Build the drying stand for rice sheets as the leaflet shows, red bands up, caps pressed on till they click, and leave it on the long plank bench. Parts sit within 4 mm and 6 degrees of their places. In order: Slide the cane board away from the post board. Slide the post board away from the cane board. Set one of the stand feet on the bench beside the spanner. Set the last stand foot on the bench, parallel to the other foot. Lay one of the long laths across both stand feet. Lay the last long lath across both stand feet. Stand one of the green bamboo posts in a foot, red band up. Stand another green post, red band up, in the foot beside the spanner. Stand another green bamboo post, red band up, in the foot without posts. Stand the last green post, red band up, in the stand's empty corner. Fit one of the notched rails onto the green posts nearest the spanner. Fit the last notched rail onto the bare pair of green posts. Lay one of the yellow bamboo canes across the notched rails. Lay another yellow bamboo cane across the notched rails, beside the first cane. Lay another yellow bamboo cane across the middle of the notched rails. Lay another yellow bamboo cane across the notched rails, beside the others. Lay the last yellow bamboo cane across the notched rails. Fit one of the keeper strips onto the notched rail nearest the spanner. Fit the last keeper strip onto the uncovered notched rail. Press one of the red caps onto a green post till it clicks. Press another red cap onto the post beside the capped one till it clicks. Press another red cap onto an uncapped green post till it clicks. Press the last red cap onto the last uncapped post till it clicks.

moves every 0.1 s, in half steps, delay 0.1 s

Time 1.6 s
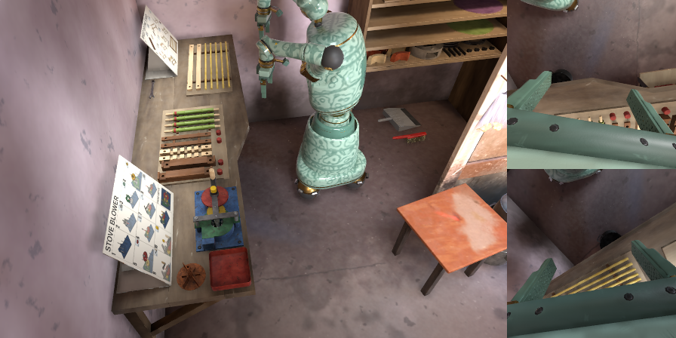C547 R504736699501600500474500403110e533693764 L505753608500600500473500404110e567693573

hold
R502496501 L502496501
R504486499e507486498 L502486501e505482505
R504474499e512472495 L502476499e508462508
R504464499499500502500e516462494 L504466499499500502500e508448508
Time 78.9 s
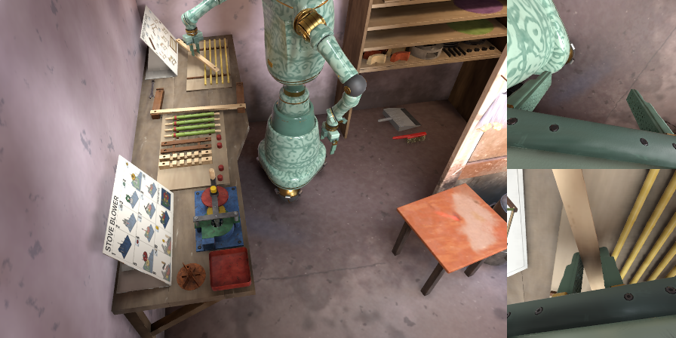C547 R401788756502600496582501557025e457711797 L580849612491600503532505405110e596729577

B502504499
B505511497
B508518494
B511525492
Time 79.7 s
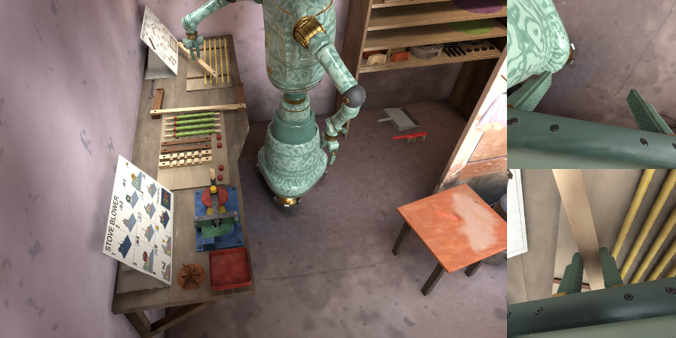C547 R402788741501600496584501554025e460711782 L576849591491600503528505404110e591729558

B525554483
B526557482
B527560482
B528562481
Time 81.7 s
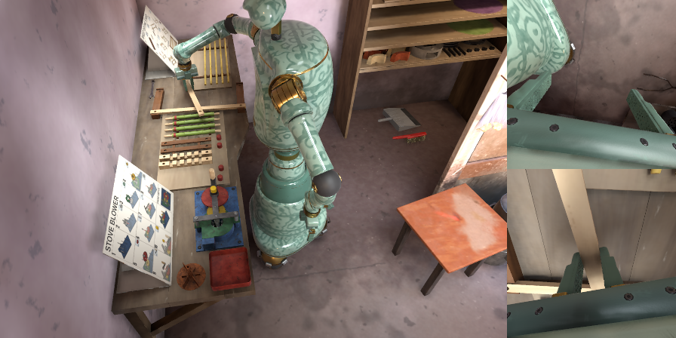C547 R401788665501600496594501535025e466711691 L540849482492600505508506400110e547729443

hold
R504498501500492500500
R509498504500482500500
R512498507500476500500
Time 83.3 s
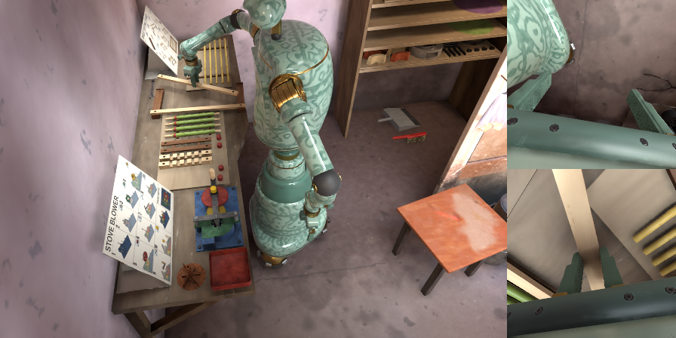C547 R409788677501600499538500592025e473708696 L540849482492600505508506400110e548729444

R507504525502466501500
R507506523501466502500
R506506521501468502500
R505506517501470502500
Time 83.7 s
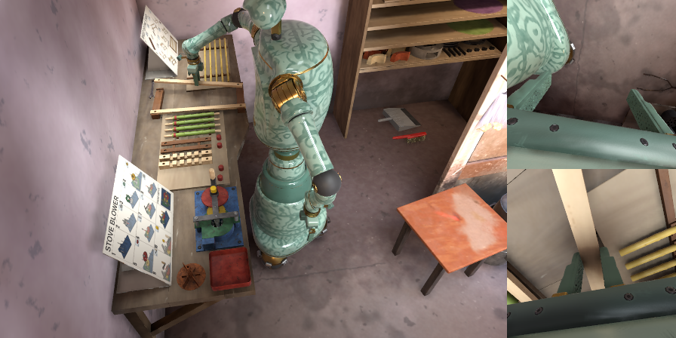C547 R410790682500600501513499599025e475707697 L540849482492600505508506400110e548729444

R503508512500472500500
R502514506500482500500
R501518502500490500500
R500510500
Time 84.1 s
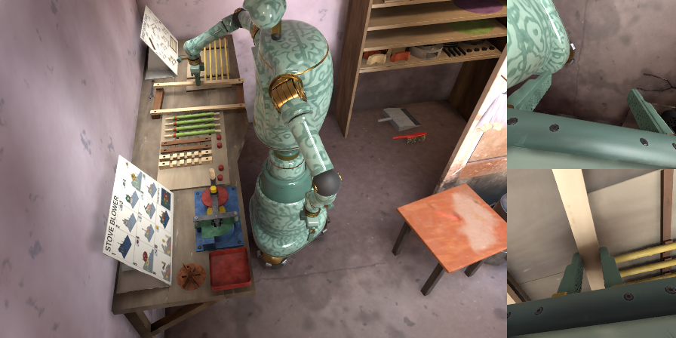C547 R411793684500600500495500600025e476707697 L540849482492600505508506400110e548729444

hold
hold
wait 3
R499500498
hold
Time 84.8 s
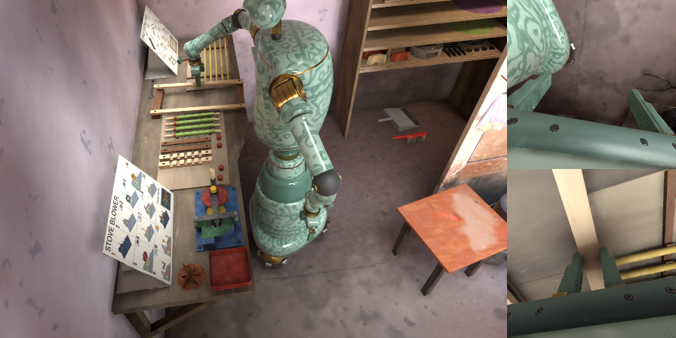C547 R411793684500600500494500600025e475708697 L540849482492600505508505400110e548729444

hold
hold
R501506502
R499514504
R499518502
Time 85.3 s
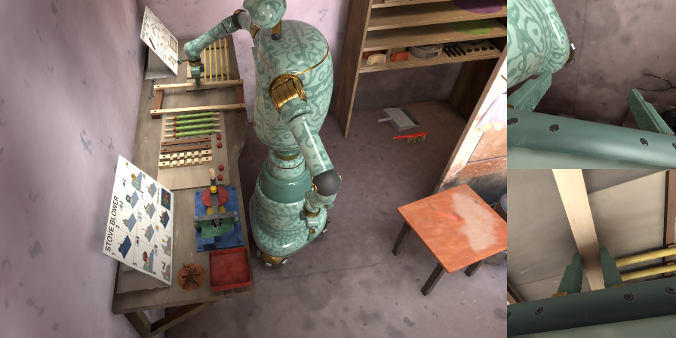C547 R411795684500600500494500600025e475708696 L540849482492600505508506400110e548729444

R500516500
R502510499
R501504498498500501500
R501504496
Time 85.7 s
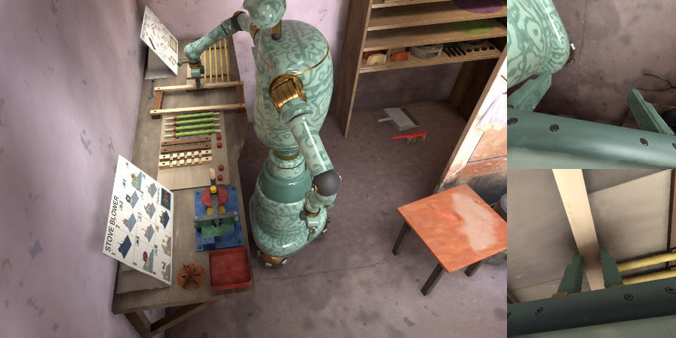C547 R411797684500600501494499600025e474710696 L540849482492600505508506400110e548729444

R501506496
R501508498
R501510498
R500512500
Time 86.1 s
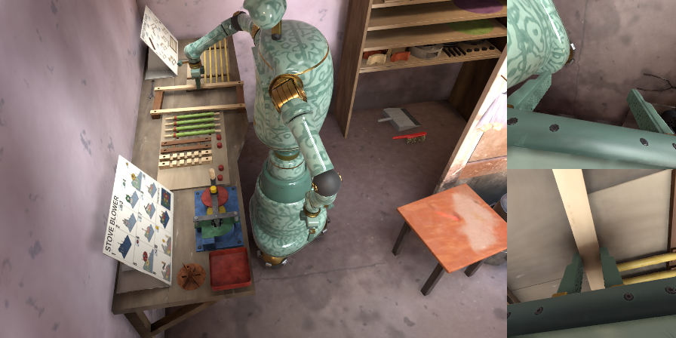C547 R411797684500600500494500600025e474710696 L541849482492600505508506400110e547729444

R500514500
R500516500
R502518499
hold
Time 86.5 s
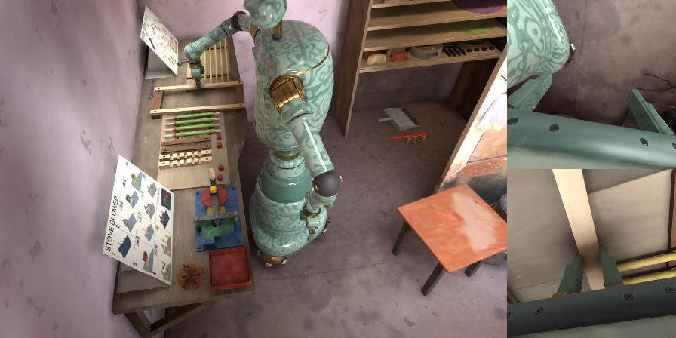C547 R411797684500600500494500600025e474710695 L541849482492600505508506400110e548729444

hold
R502510499
R500504500500500500500
R500498500
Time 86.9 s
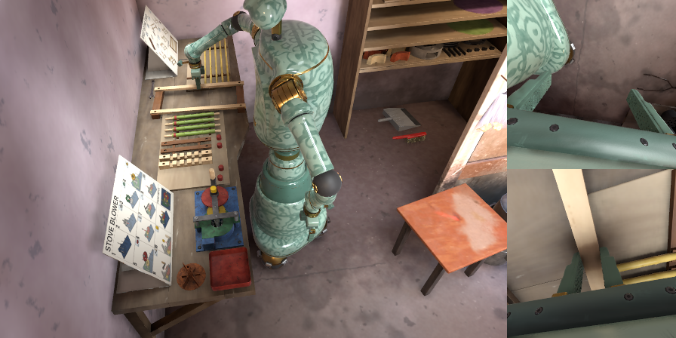C547 R411797684500600500494500600025e474710696 L541849482492600505508506400110e548729444

R500492500
R501490498498500501500
R501496496
R501504496498500501500
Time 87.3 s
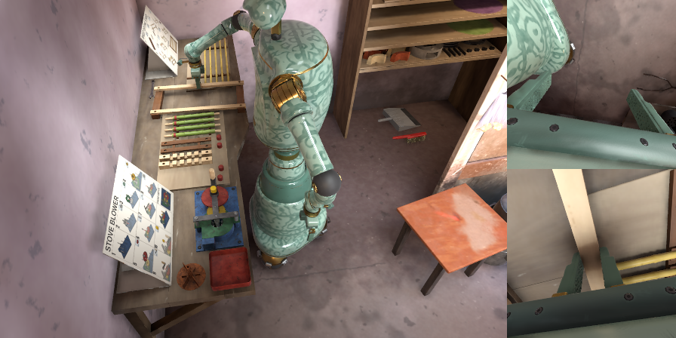C547 R411796684499600500494500600025e475709696 L540849482492600505508505400110e547729444

R501508498498500499500
R500506500
hold
R501502502
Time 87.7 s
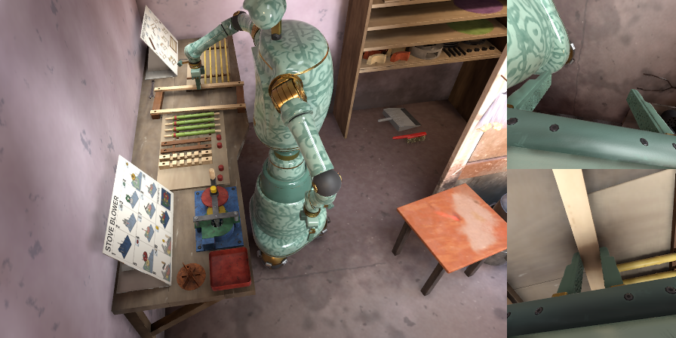C547 R411797684500600499494501600025e475710696 L541849482492600505508506400110e547729444

R501504504
hold
R499504504
R500506506
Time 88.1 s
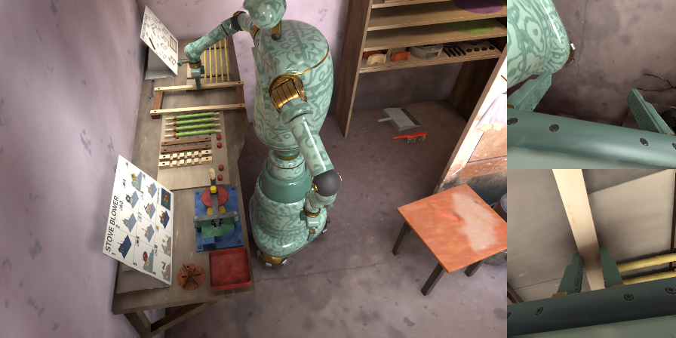C547 R411797684500600498494502600025e475710696 L541849482492600505508506400110e548729444

hold
R501504502
R500502500
hold
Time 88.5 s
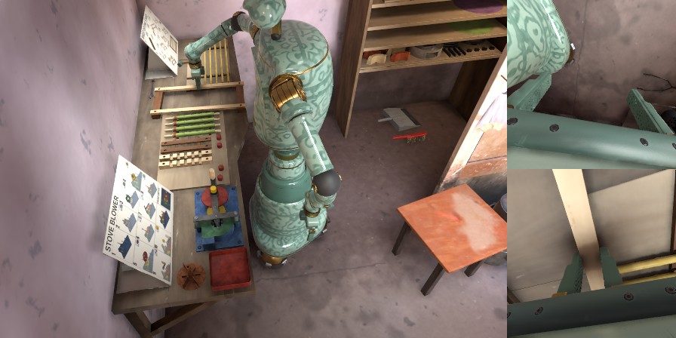C547 R411798684500600499494501600025e474710696 L540849482492600505508506400110e548729444

R499502498
hold
R501502498
R501502498
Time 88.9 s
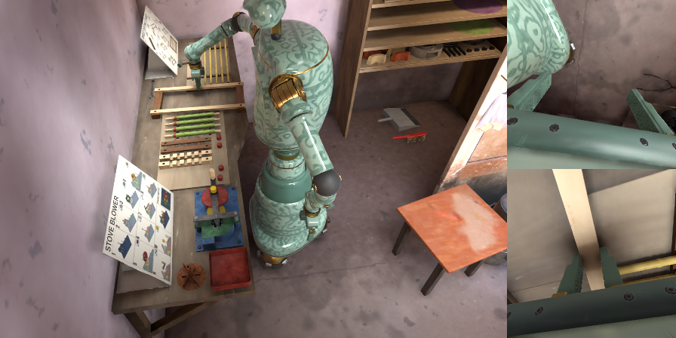C547 R411799684500600499494501600025e474711695 L540849482492600505508505400110e547729444

R500504500
hold
hold
R500502500500500500515
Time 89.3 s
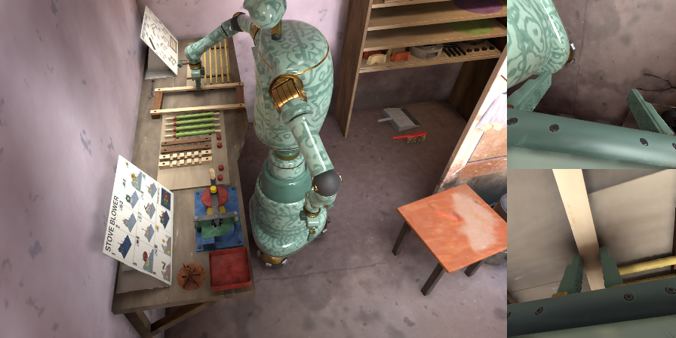C547 R411799684500600499494501600025e474711695 L541849482492600505508506400110e548729444

hold
hold
hold
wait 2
R500480500
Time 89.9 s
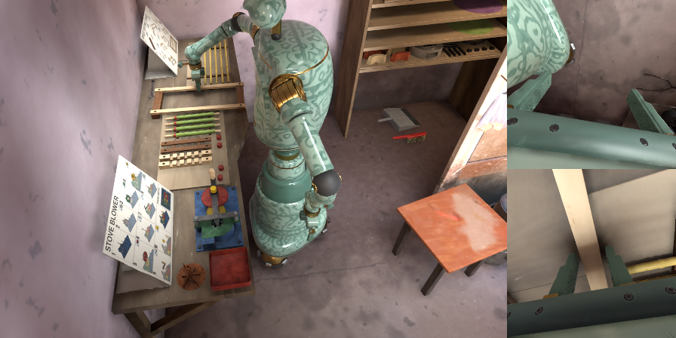C547 R411800684500600499494501600040e474711695 L540849482492600505508506400110e548729444

R502460493499500496500
R504456470500498485500
R504464443499496475500
R503474416498496471500
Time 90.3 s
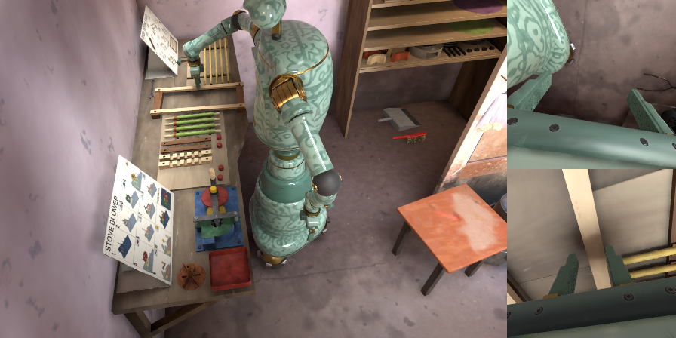C547 R411793681505600499493502600040e474709695 L541849482492600505508505400110e548729444

R507478400499496469500e439520461
R513484394501496466500e434520452
R515488394503498466500e434522446
R519492393504498470500e435520442
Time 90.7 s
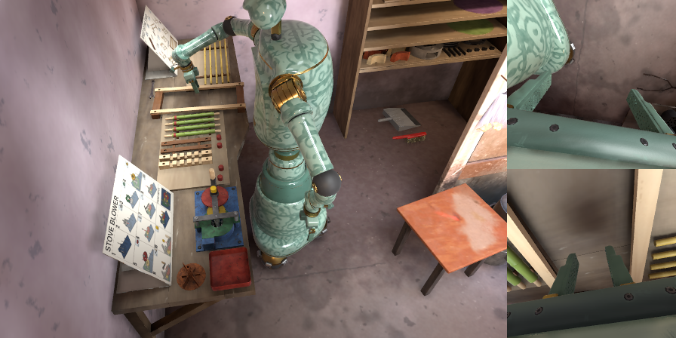C547 R413788661527596499491504600040e462713688 L540849482492600505508505400110e547729444

R519492394507498473500
R516490397507498475500
R515490402507496475500
R513490421505496480500
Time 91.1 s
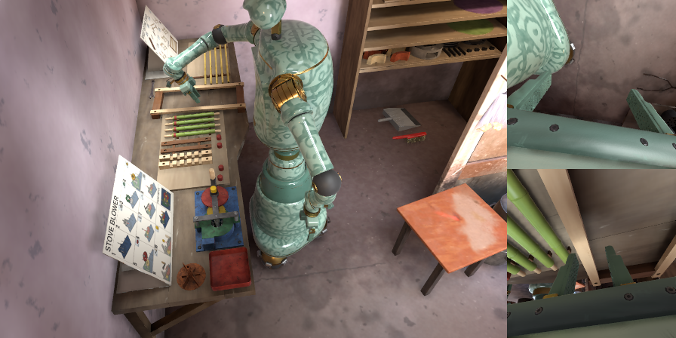C547 R416786637547588503490501600040e449717674 L540849482492600505508506400110e548729444

R509492443504498484500
R506496469502500491500
hold
hold
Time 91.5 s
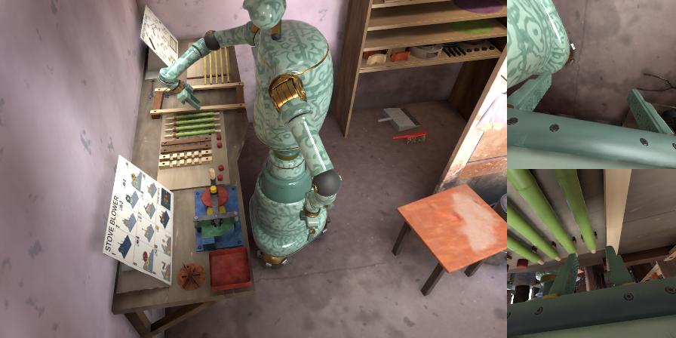C547 R418784624557582507488499599040e441718664 L540849482492600505508506400110e547729444

hold
hold
R503522497
R505542496
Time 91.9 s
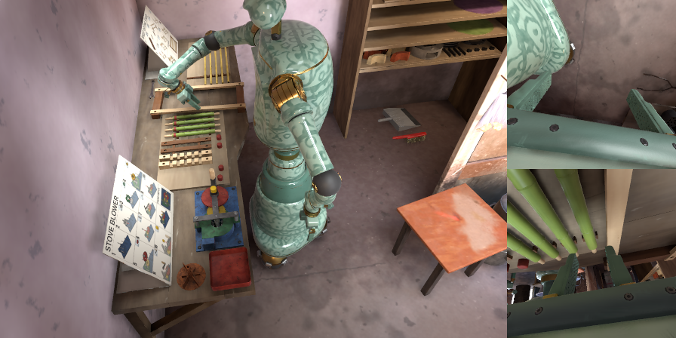C547 R418785624557582507489500599040e441718664 L540849482492600505508506400110e548729444

R505548496498500499500
R502544499
R500540500
R500534500
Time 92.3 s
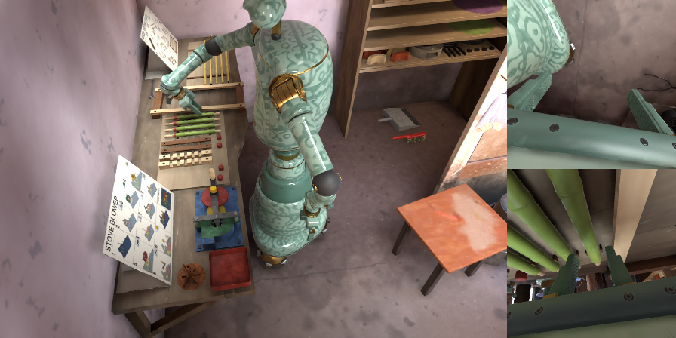C547 R419794624558581506489501599040e442724661 L540849482492600505508506400110e548729444

R502520499
hold
hold
hold
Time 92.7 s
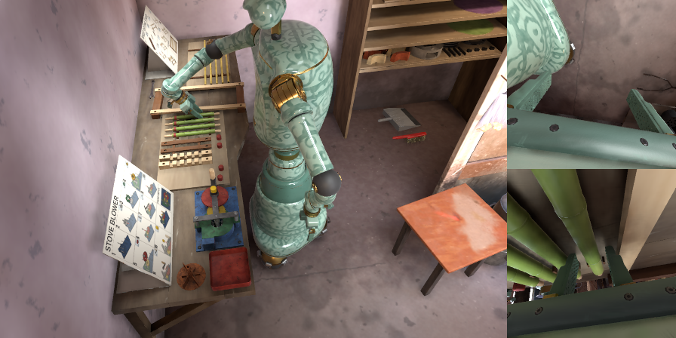C547 R419799624557582506489501599040e443726659 L540849482492600505508506400110e547729444

R500500500500500500460
hold
hold
hold
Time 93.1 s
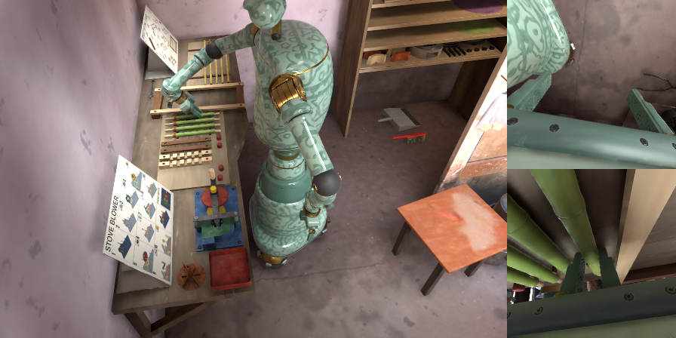C547 R419799624557582506489501599021e443726659 L540849482492600505508506400110e547729444

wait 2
R500476500
R498452501501500502500
R485446513504504513500
R468452526505508524500
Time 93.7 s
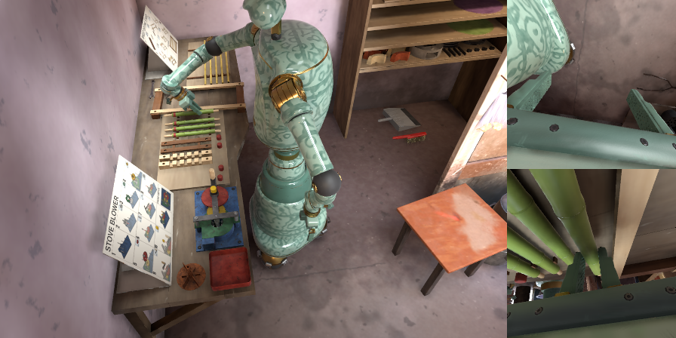C547 R419793624555583507489500599021e442724661 L540849482492600505508506400110e548729444

R448454542506510529500
R435458554509510531500
R429462556509510533500
R429466556508510535500
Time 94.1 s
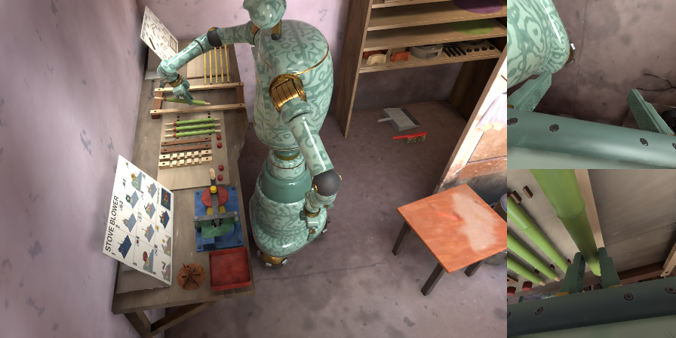C547 R406783634536593508498492600021e444716670 L540849482492600505508506400110e548729444

R430470554508508535500
R435474550508508533500
R438478545508510533500
R441482540508510535500
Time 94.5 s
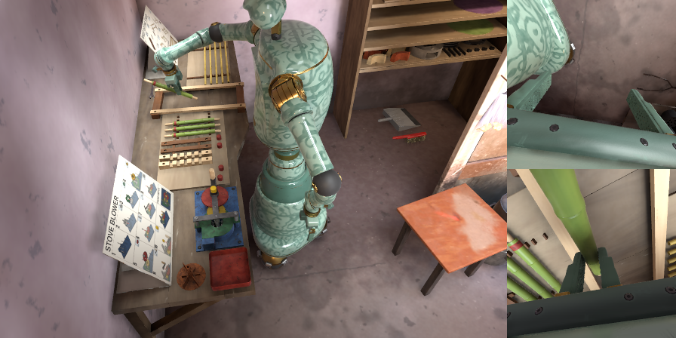C547 R391777645512599512507487599021e447713674 L540849482492600505508506400110e548729444

R446486536508510535500
R449488533506510536500
R449488533506510536500
R448486538506508536500
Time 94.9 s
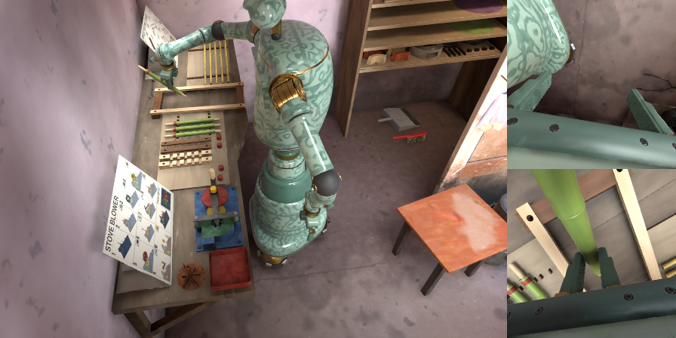C547 R379774654487598517519486597021e449712678 L540849482492600505508506400110e548729444

R450484544506508534500
R451482547504508534500
R454482551504508536500
R457482554506508536500
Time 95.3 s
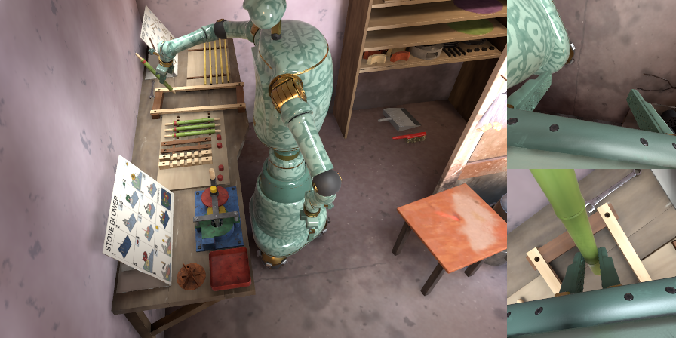C547 R368770663464590522529488595021e452712681 L540849482492600505508506400110e548729444

R461482551506508536500
R463488550506508536500
R467494545506508536500
R474500539506508536500
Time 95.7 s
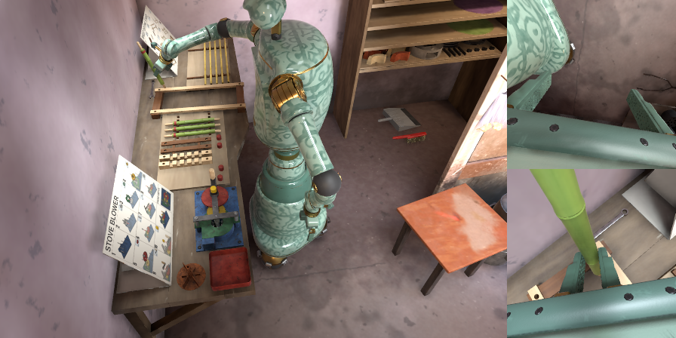C547 R359767675443577529538493592021e456713684 L540849482492600505508506400110e548729444

R481508528506508534500
R489516518505506530500
R494522508504504520500
R499522502503502510500
